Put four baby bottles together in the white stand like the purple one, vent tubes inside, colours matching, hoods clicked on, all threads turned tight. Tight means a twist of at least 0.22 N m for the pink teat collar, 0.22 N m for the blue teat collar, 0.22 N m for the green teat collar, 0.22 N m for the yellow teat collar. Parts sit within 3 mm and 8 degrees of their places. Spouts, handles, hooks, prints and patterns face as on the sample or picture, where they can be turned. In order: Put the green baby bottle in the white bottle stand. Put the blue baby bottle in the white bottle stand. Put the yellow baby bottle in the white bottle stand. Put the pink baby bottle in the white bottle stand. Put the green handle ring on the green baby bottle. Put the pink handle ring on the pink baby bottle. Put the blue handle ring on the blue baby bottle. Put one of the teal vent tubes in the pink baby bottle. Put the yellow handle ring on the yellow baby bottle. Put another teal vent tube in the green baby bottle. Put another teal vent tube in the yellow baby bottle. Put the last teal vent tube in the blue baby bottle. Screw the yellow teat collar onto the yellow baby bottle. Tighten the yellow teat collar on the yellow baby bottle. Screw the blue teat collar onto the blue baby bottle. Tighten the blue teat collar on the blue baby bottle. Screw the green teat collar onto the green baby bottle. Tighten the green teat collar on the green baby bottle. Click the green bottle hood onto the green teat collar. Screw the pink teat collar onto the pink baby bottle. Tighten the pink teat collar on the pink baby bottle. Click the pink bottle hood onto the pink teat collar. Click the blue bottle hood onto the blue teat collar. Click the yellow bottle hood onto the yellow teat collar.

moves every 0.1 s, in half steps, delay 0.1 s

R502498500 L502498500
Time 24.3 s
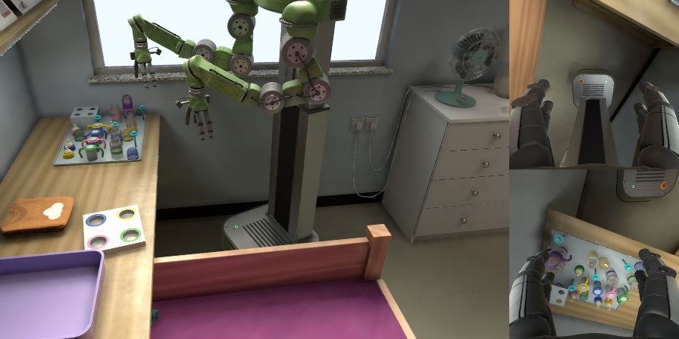C532 R375671717500600500552500415126t518426647i518574647m482574647r482426647e448634711 L448686625500600500448500585126t518574647i518426647m482426647r482574647e521650624

R498498500t500506500i500494500m500494500r500506500 L498498496500498500500
R492498503500502500500t500512500i500489500m500489500r500511500 L489500487500494500500
R477500508500504500500i500489500m500489500r500511500 L474500474500488500500
R461502513500508500500t500509499i500489499m500489499r500511499 L459498459500482500500
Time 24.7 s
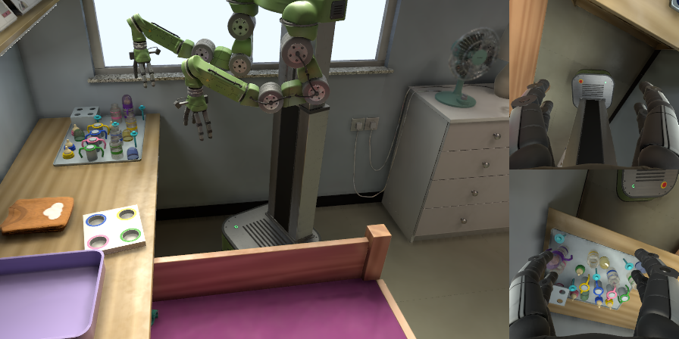C532 R374671717500600500551500414115t518435647i518566647m482566647r482434647e447634711 L447686624500600500445500584126t518574647i518426647m482426647r482574647e520650624

R448504528500510500500t500506500i500489500m500489500r500511500e451488514 L457500435500474500500
R438506545500512502500t500505500i500489500m500489500r500511500e448476522 L463500411500468502500
R451506570500514502500t500506500i500488500m500488500r500512500 L482500396500466502500e474496468
R479506593502516502500t500507500i500489500m500489500r500511500 L508498390498468502500e494492467
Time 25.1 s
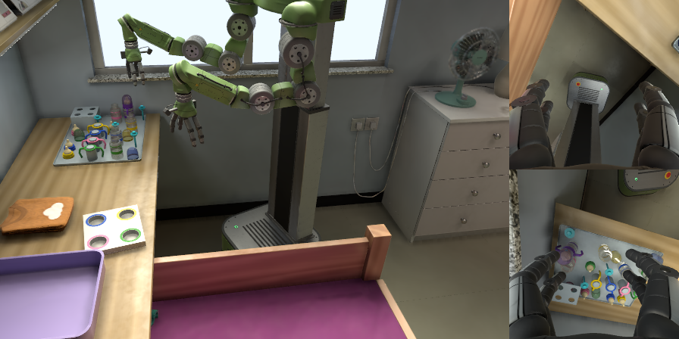C532 R361673725501600499545499411094t518443647i518553647m482553647r482447647e436631714 L438686608500600501429500571126t518574647i518426647m482426647r482574647e511649620

R515506597502518504500t500508500i500489500m500489500r500511500 L532496390498468502500
R548508586502516504500t500508500i500488500m500488500r500512500 L548498395498470502500
R560508561500514502500t500508500i500488500m500488500r500512500 L558498398500470500500
R555514536500510500500t500509500i500489500m500489500r500511500 L564500401500470500500
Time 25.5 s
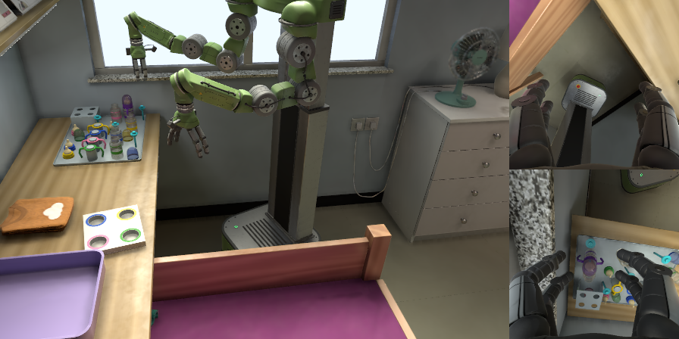C532 R365675744500600500534500406071t518452647i518539647m482539647r482461647e436632722 L444686585500600501415499553126t518574647i518426647m482426647r482574647e512648613

R541516519502506500500t500509500i500495500m500495500r500505500 L565502405498470500500
R525514510502504498500t500510500i500496500m500496500r500504500 L567502409498472498500
R514510505t500501500i500497500m500497500r500503500 L573500411498472498500
Rt500511498i500481495m500481495r500519495 L577498414498472500500
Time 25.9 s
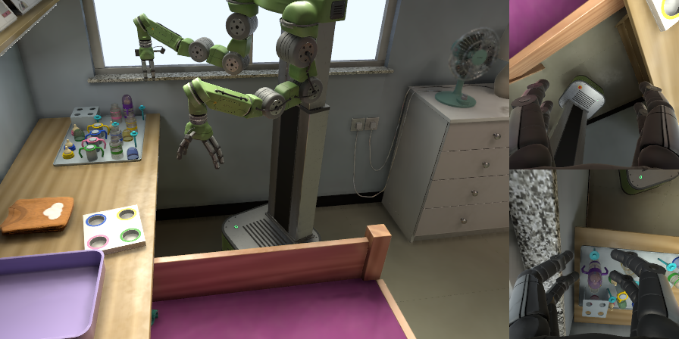C532 R372678748500600500529500404054t518462647i518532647m482532647r482468647e443636723 L457686568500600501406499535126t518574647i518426647m482426647r482574647e518649608

Rt500503500i500499500m500499500r500501500 L580500418498472500500
Rt500505500 L584500420500472498500
Rt500501501i500509502m500509502r500491502e498498500 L586500422500472498500e518506475
L588500422498472500500e518506477
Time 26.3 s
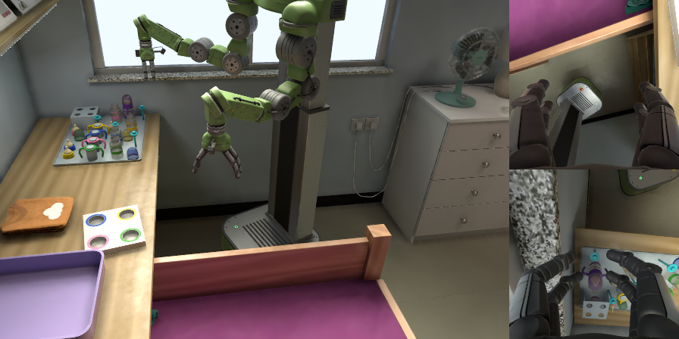C532 R373679748500600500529500404044t518468646i518528646m482528646r482472646e443636724 L476686548500600501401500512126t518574647i518426647m482426647r482574647e523648604

L590500427498472500500e520500477
L592500431498472498500e518496475
L595500435498470498500
L599498439498470498500
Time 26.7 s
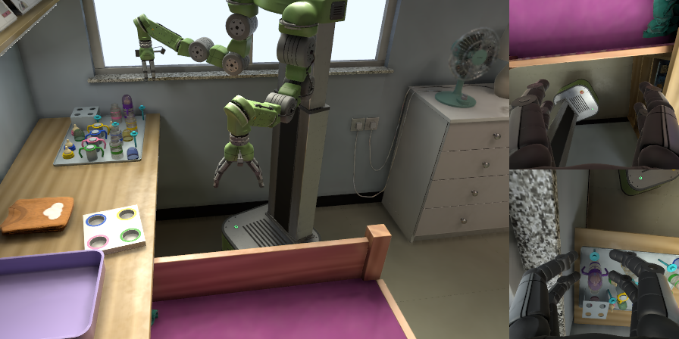C532 R373679748500600500529500404045t518469647i518530647m482530647r482470647e443635723 L495687533500600500400500491126t518574647i518426647m482426647r482574647e527649598

L600500445500470500500
L604500450500470500500
L608500456498470498500
L609500466498470498500
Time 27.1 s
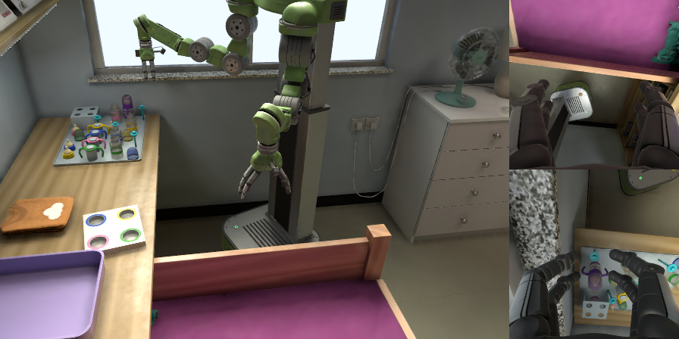C532 R373679748500600500529500404045t518469647i518530647m482530647r482470647e443636723 L514686522499600501404499472126t518574647i518426647m482426647r482574647e533648593

L612500480500468498500
L613500497500466498500
L604502510498468500500
L587508519498474500500
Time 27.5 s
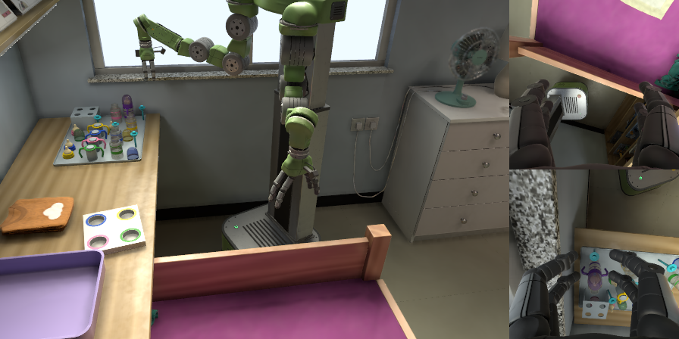C532 R373678748500600500529500404045t518469647i518530647m482530647r482470647e443636723 L537687518500600501413500450126t518574647i518426647m482426647r482574647e540648591

L561512519500482498500
L535514513500488498500
L518512505
hold
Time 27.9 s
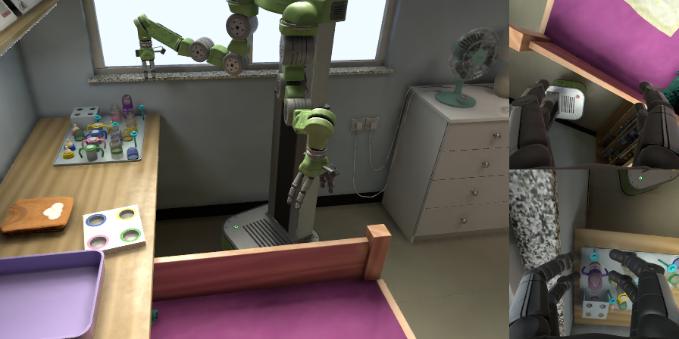C532 R373679748500600500529500404045t518469647i518530647m482530647r482470647e443636723 L552689521499600500422499437126t518574647i518426647m482426647r482574647e543650594

hold
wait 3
L502500502
R504498500
L504498500
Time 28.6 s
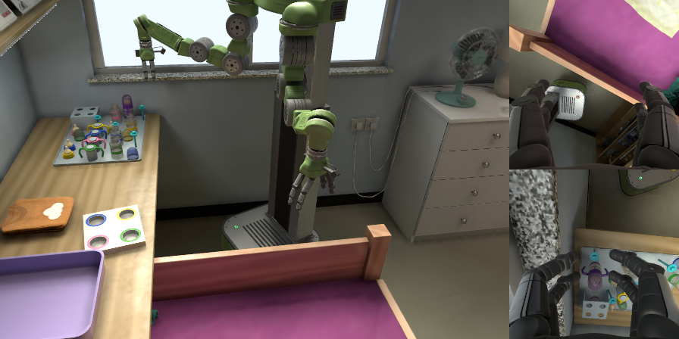C532 R373678748500600500529500404045t518469647i518530647m482530647r482470647e443636723 L552690522500600500422500437126t518574647i518426647m482426647r482574647e544651594

hold
hold
hold
B503502500
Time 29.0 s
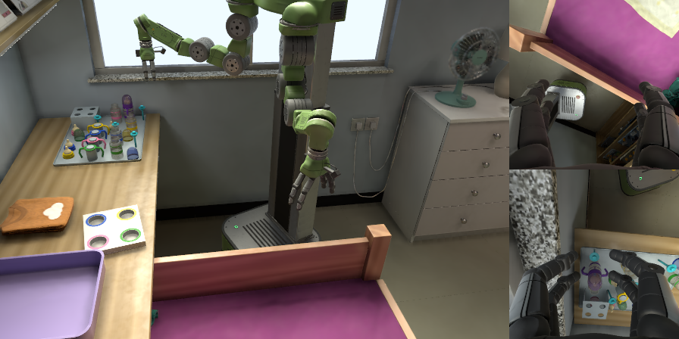C532 R373678748500600500529500404045t518469647i518530647m482530647r482470647e443636723 L552690522500600500422500437126t518574647i518426647m482426647r482574647e544651594

B510509500
B519517500
B528526500
B537533501
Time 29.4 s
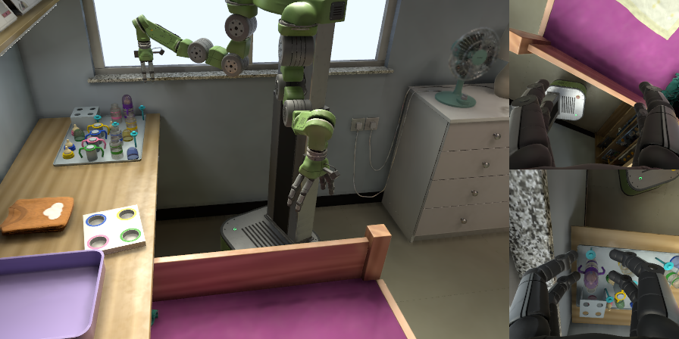C532 R371679743500600499529499404045t518469647i518530647m482530647r482470647e442636718 L550689516500600499422499437126t518574647i518426647m482426647r482574647e542651589

B543538501
B547541500
L498500500 B548543500
B548542500
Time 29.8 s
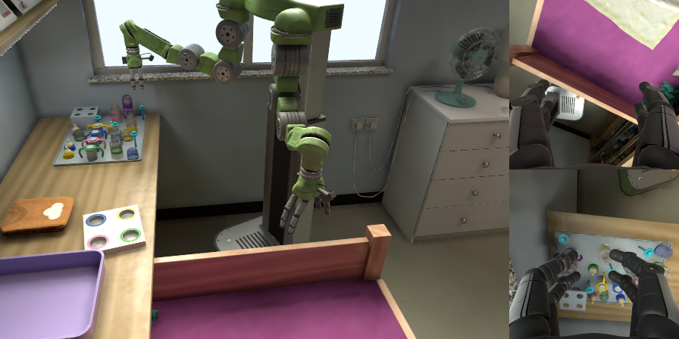C532 R365678720500600500529500404045t518469647i518530647m482530647r482470647e435636696 L544690494500600500422500437126t518574647i518426647m482426647r482574647e536651567

B545540501
R504498504 L504498504 B541536500
B535531500
B527524500
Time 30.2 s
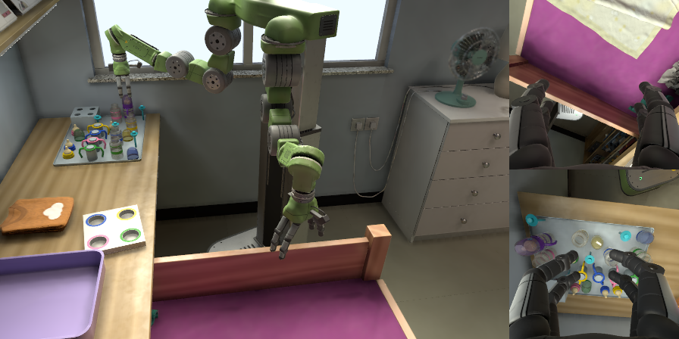C532 R356678692500600500529500404045t518469647i518530647m482530647r482470647e427636671 L536690466500600500422500437126t518574647i518426647m482426647r482574647e528651542

B518516501
B509508500
hold
hold
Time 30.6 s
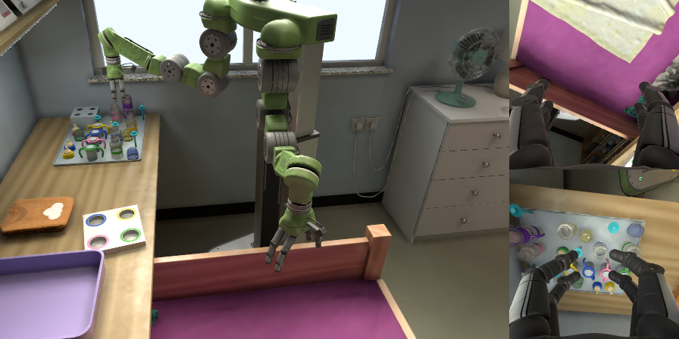C532 R353678683500600501530501404045t518469647i518530647m482530647r482470647e424635660 L533690458500600500422500437126t518574647i518426647m482426647r482574647e525651532

hold
hold
hold
hold
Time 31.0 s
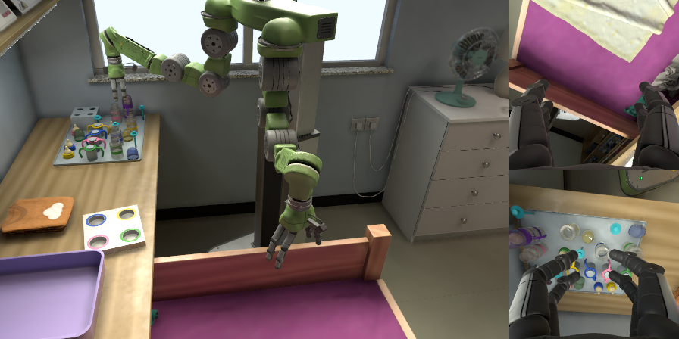C532 R354678685500600500529500404045t518469647i518530647m482530647r482470647e424635660 L533689459500600500422500437126t518574647i518426647m482426647r482574647e525651532

hold
hold
hold
hold
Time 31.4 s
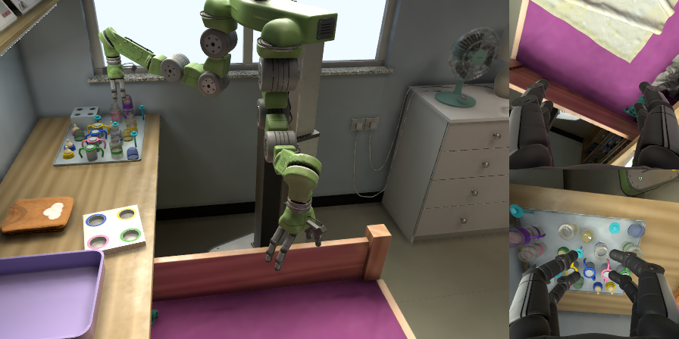C532 R353678684500600500529500404045t518469647i518530647m482530647r482470647e424635660 L533690458500600500422500437126t518574647i518426647m482426647r482574647e525651531

R501506492
R498512480
R497526462
R496538446
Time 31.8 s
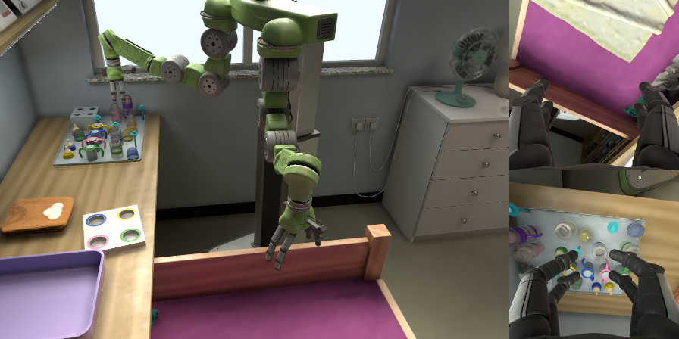C532 R353680682500600500529500404045t518469647i518530647m482530647r482470647e424637659 L533690459500600500422500437126t518574647i518426647m482426647r482574647e525651531

R494552427
R492560415
R497564410
R501564412
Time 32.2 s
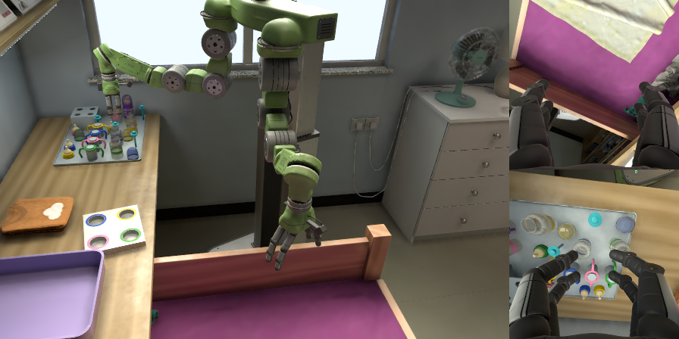C532 R352690668501600501529500404045t518469647i518530647m482530647r482470647e425645653 L533690459500600500422500437126t518574647i518426647m482426647r482574647e525651531

R506558426500502502500
R510552445
R511540465
R507526483498500500500
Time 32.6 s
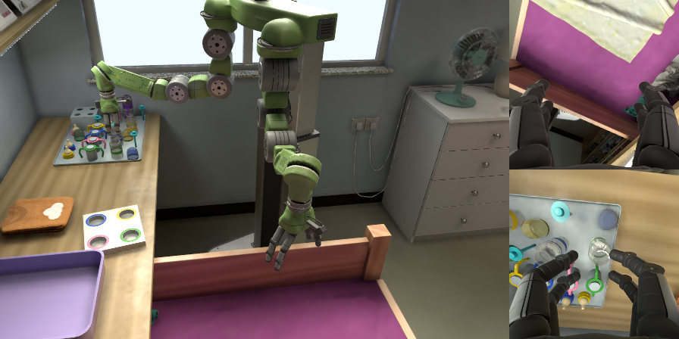C532 R352703652500600501529501404045t518469647i518530647m482530647r482470647e428653647 L533690458500600500422500437126t518574647i518426647m482426647r482574647e525651531

R504512494
hold
hold
hold
R500520500t500506500i500494500m500494500r500506500
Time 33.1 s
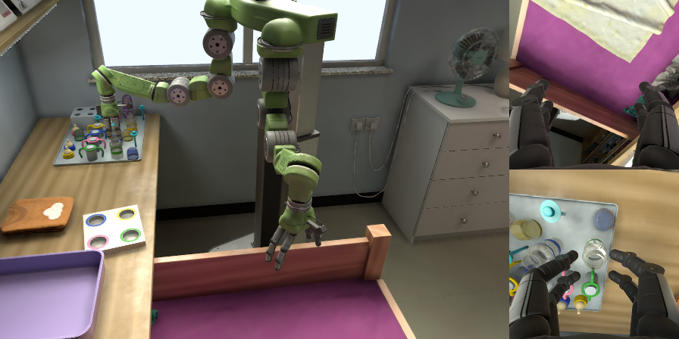C532 R353707649500600500528500404045t518469647i518530647m482530647r482470647e429656646 L533690459500600500422500437126t518574647i518426647m482426647r482574647e525651531

R498538498t500512500i500489500m500489500r500511500
R498534498t500512500i500488500m500488500r500512500
R498516500t500513500i500488500m500488500r500512500
Rt500511500i500488500m500488500r500512500
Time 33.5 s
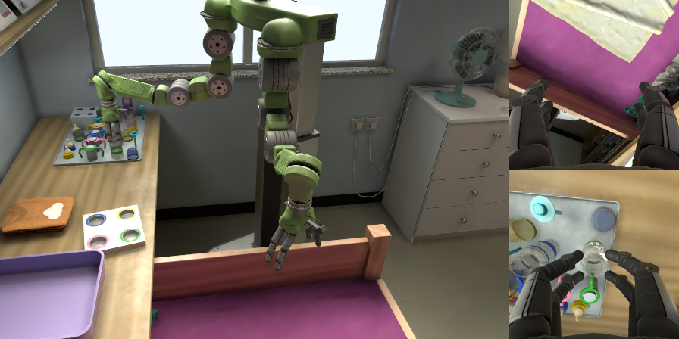C532 R353712649501600500529500404027t518479647i518522647m482522647r482478647e429658646 L533690458500600500422500437126t518574647i518426647m482426647r482574647e525651531

R502500502t500504498i500494498m500494498r500506498
Rt500506497i500490496m500490496r500510496
Rt500509495i500487493m500487493r500512494
Rt500507497i500491496m500490496r500509496
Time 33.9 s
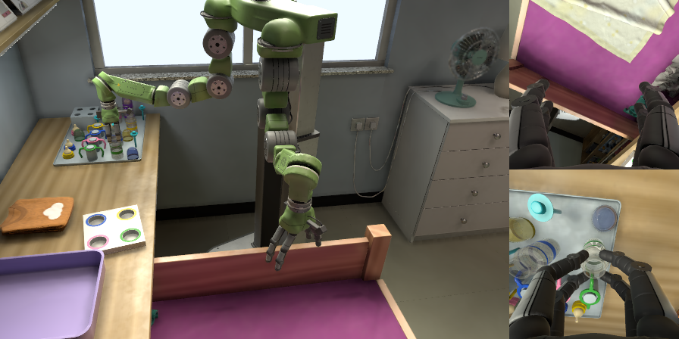C532 R353713649500600500529500404014t519485646i518515646m482515646r482485646e429658646 L533690458500600500422500437126t518574647i518426647m482426647r482574647e525651531

Rm500491497
Ri500492497
Rm500491497
hold
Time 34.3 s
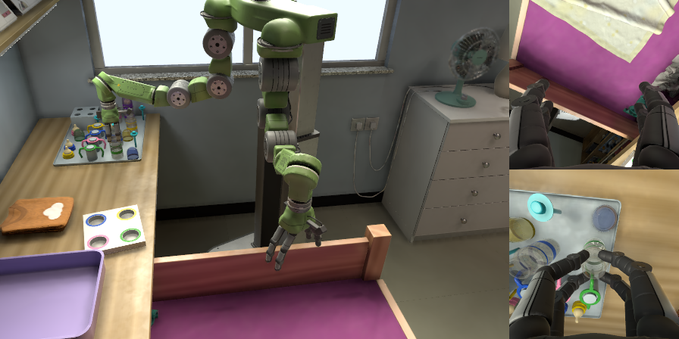C532 R353713649500600500529500404011t519486646i518514645m482514646r482486646e429658646 L533690459500600500422500437126t518574647i518426647m482426647r482574647e525651531

R502498500
R502492500
R502486500
R500478502
R500470502
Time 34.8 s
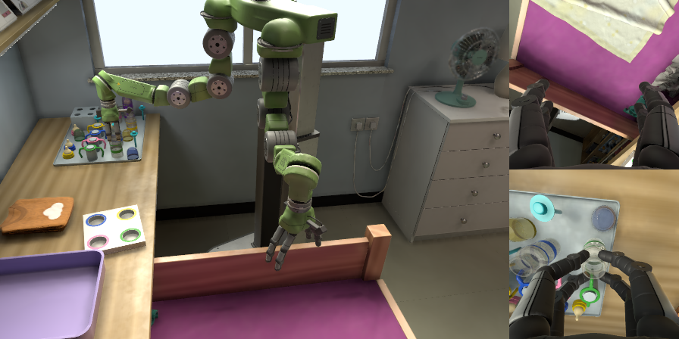C532 R353711649500600500528500404011t519486646i518514645m482514646r482486646e429658646 L533690459500600500422500437126t518574647i518426647m482426647r482574647e525651531

R502470502
R502474500
hold
hold
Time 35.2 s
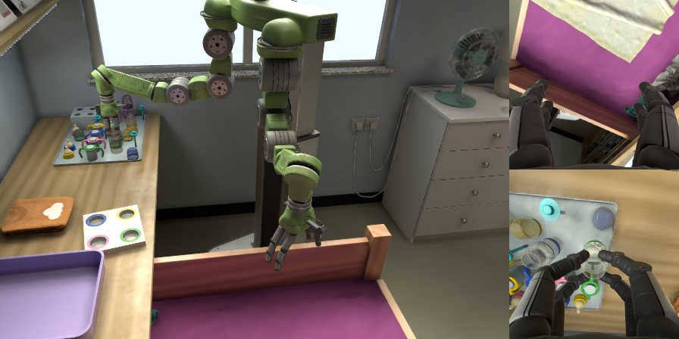C532 R353706649500600500528500404011t519486646i518514645m482514646r482486646e429656646 L533690459500600500422500437126t518574647i518426647m482426647r482574647e525651531

R502498502
R502498502
R502498500
R502488500
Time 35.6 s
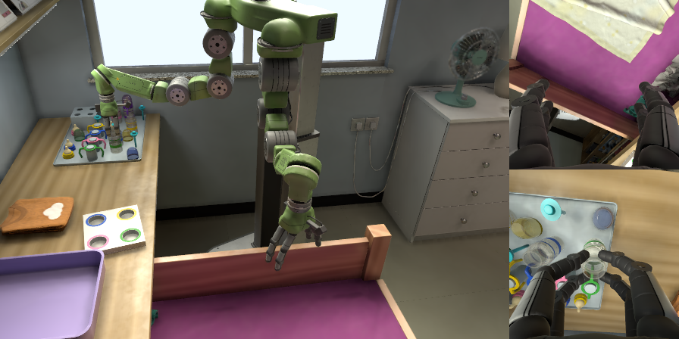C532 R353706649500600500529500404011t519486646i518514645m482514646r482486646e429655646 L533690459500600500422500437126t518574647i518426647m482426647r482574647e525651531

R502474498
R507456488500496500500
R512446471500492500500
R523458440500484500500
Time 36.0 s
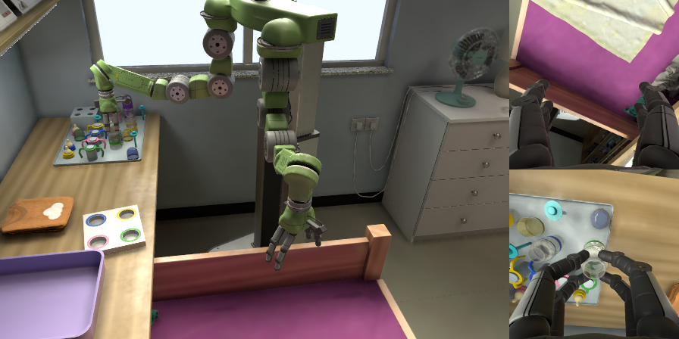C532 R353701648500600500529500404011t519486646i518514645m482514646r482486646e429653645 L533690459500600500422500437126t518574647i518426647m482426647r482574647e525651531

R535480410500476500500t499508497i500489496m500488496r500511496e528490470
R540494395500474500500t499509497i500487495m500487495r500513495
R540498393500472500500t499508497i500489496m500489496r500511496
R540500393498472498500t500509497i500488495m500487495r500512495
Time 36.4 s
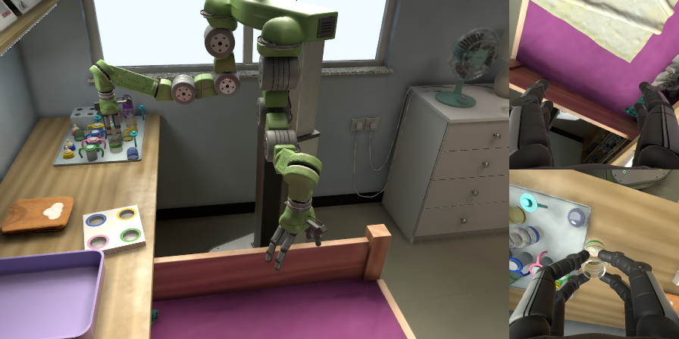C532 R361695628499600501546501411011t519487646i518513645m482514646r482487646e434651640 L533690458500600500422500437126t518574647i518426647m482426647r482574647e525650532

R540498395498472500500t500509496i500487494m500486494r500513494
R540500395498472500500
R540500395498472500500
R538498395498474498500
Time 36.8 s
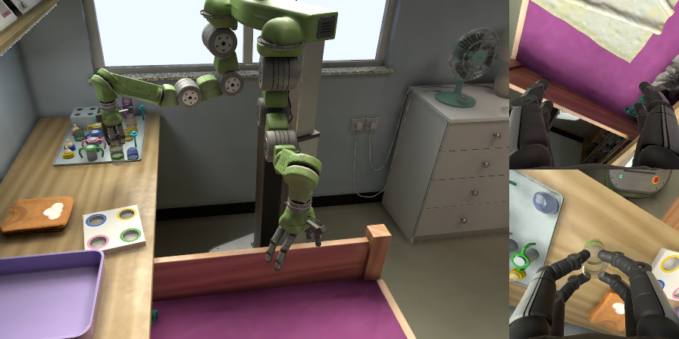C532 R369695605500600501563501423010t519487646i518513645m482513645r482487645e439652633 L533690458500600500422500437126t518574647i518426647m482426647r482574647e525651532

R538498395498474500500
R540498395498472500500
R540500395498472500500
R540498395498472500500
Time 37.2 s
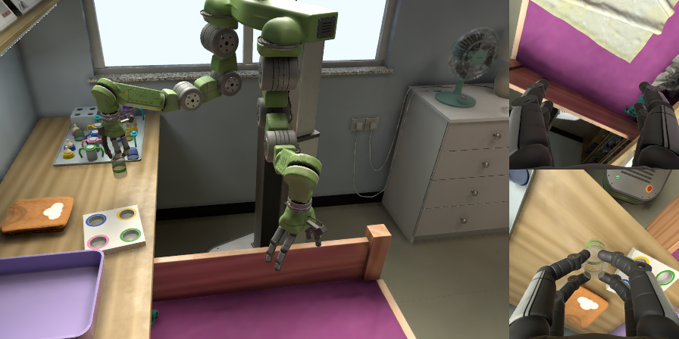C532 R377695584500600501576501435010t519487645i518513645m482513645r482487645e440652625 L533690458500600500422500437126t518574647i518426647m482426647r482574647e525651532

R540498397498472500500
R538498397498472500500
R538500397498474500500
R538498395498474500500
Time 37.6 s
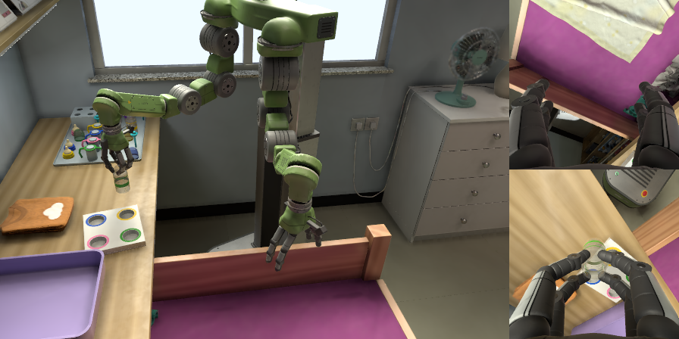C532 R386695559500600501589501454010t519487645i518513645m482513645r482487645e439650614 L533690458500600500422500437126t518574647i518426647m482426647r482574647e525651532

R540498395498472500500
R540498397498472500500
R538498397498472500500
R536500396498474500500e497462430 Le500502498
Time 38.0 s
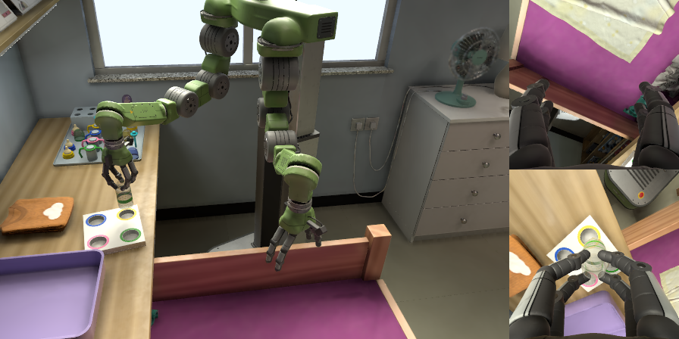C532 R395695536500600501596500473010t519487645i518513645m482513645r482487645e438646600 L533690458500600500422500437126t518574647i518426647m482426647r482574647e525651532

R536508402496474500500e499462432
R528530428496482500500
R515550459498490502500
R505546484498496502500
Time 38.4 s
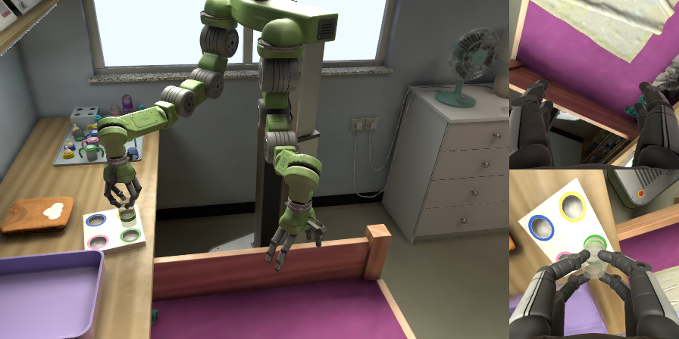C532 R402700517500600501599500489010t519487645i518513645m482513645r482487645e438640586 L533690458500600500422500437126t518574647i518426647m482426647r482574647e525651532

R500532500496498500500
R498514504
Rt499505498i500492497m500492497r500508497
hold
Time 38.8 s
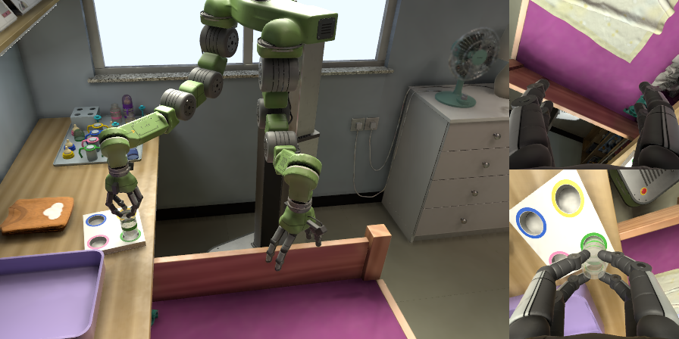C532 R402706516500600500600500491010t519487645i518513645m482513645r482487645e438642584 L533690458500600500422500437126t518574647i518426647m482426647r482574647e525651532

hold
hold
hold
R500498506
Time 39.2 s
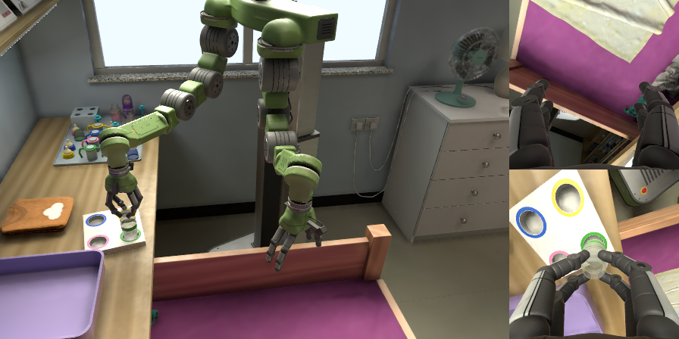C532 R402706516500600500600500491011t519487646i518513645m482514646r482486645e438642584 L533690458500600500422500437126t518574647i518426647m482426647r482574647e525651532

R498498506
hold
hold
hold
R504504502
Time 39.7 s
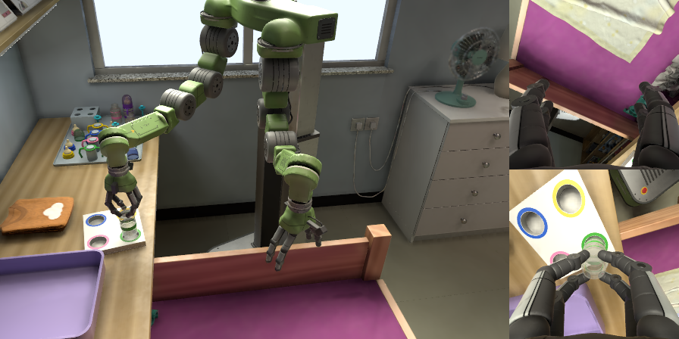C532 R402706516500600500600500490011t519487646i518513645m482514646r482486645e438642585 L533690458500600500422500437126t518574647i518426647m482426647r482574647e525651532

R504510504
R502514504
R500516502
R502518502
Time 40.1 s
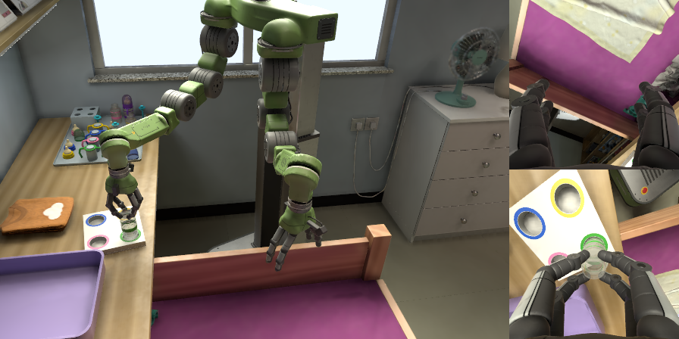C532 R402708516500600500600500491011t519487646i518513645m482514646r482486645e438643585 L533690458500600500422500437126t518574647i518426647m482426647r482574647e525651532

R502518504
R502516504
R500512504
R500506502
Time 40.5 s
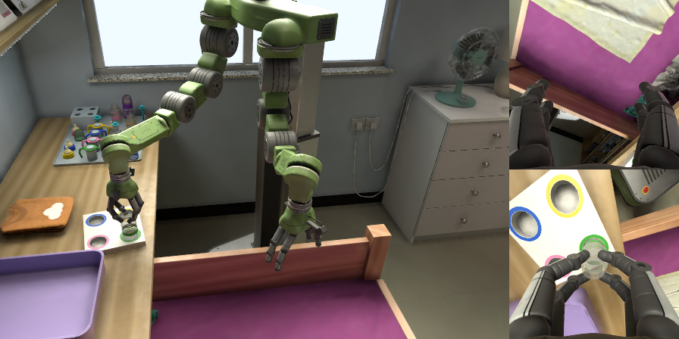C532 R402712516500600500600500490011t519487646i518513645m482514646r482486645e438645585 L533690458500600500422500437126t518574647i518426647m482426647r482574647e525651532

hold
hold
hold
Rt499504499i500494498m500494498r500506498
R500500504t499495500i500504500m500503500r500497500
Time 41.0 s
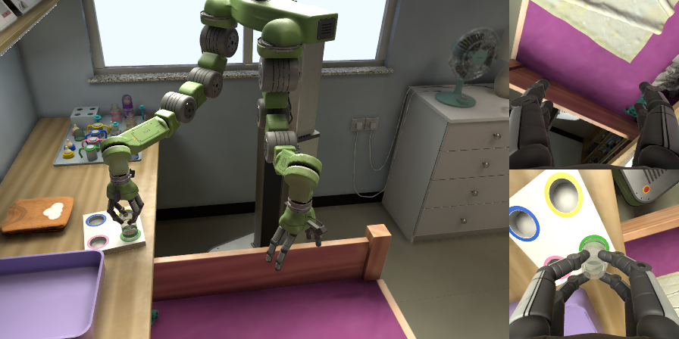C532 R402713516500600500600500490011t519487646i518513645m482514646r482486645e438645585 L533690458500600500422500437126t518574647i518426647m482426647r482574647e525651532

Rt499486501i500514501m500513501r500487501
R502498502t500483501i500517501m500516501r500483501
R502490502t500484501i500516501m500517501r500484501
R502478504t500493500i500508500m500514500
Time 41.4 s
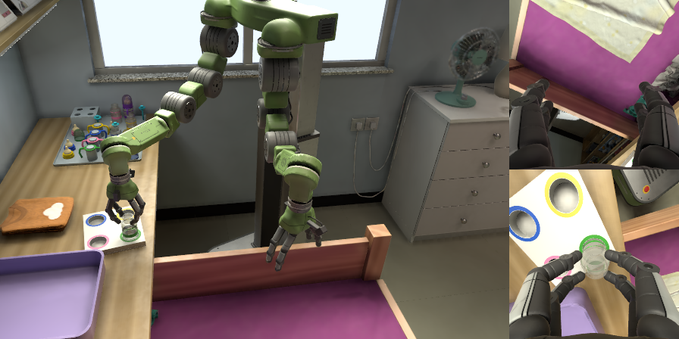C532 R402713516500600500600500490037t518473647i518526646m482525646r482474646e438645585 L533690458500600500422500437126t518574647i518426647m482426647r482574647e525651532

R500458504i500503500m500505500r500496500
R497440508t500501500m500499500r500499500
R489436533m500497500r500501500
R481444561
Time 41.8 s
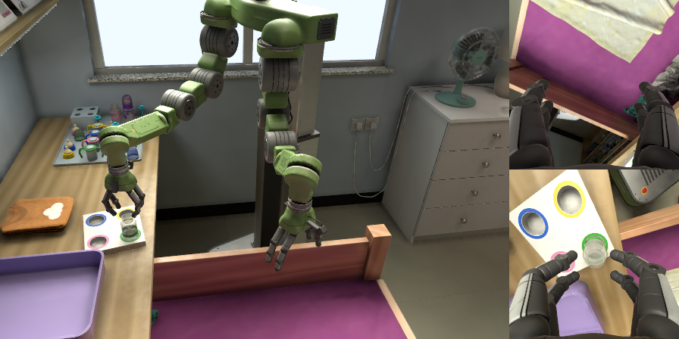C532 R402704517500600499600500491047t518469647i518531646m482533647r482468647e438643585 L533690458500600500422500437126t518574647i518426647m482426647r482574647e525651532

R473464588
R466486606
R463498614502498500500
R461500613
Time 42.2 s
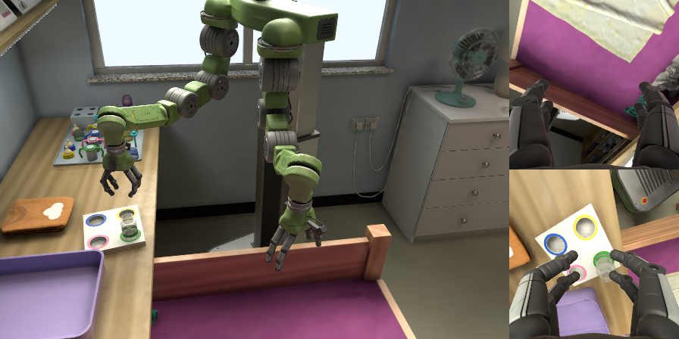C532 R395698536500600499600500491046t518469647i518531646m482531647r482469647e438646597 L533690458500600500422500437126t518574647i518426647m482426647r482574647e525651532

R461502611
R463502612
R463500612
R461500611
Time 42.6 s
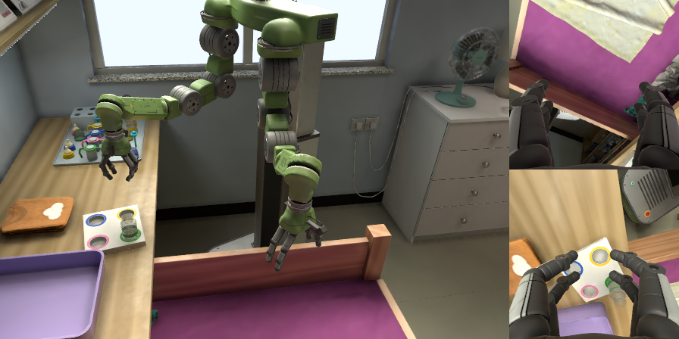C532 R387698559500600499600500491046t518469647i518531646m482531647r482469647e440650612 L533690458500600500422500437126t518574647i518426647m482426647r482574647e525651531

R461502613
R461500613
R463500614502498500500
R463500612
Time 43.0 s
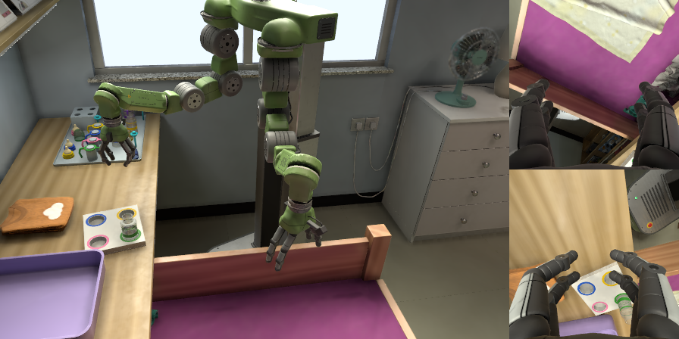C532 R379697582500600499600500492046t518469647i518531646m482531647r482469647e441652624 L533690458500600500422500437126t518574647i518426647m482426647r482574647e525651531

R463502612
R463500612
R463500612
R461500611
